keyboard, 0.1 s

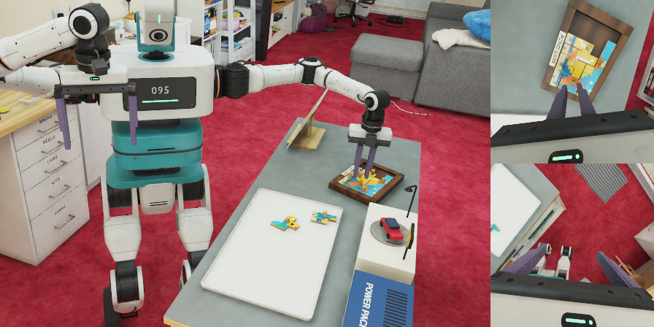R -286 478 898, 0 100 0, -96 0 -28, 128. L 439 749 1289, 1 100 -1, 99 -1 -14, 25. Base. Camera 825, 4 50 87, 100 -7 0

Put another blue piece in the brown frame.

L> a17 s20 q1
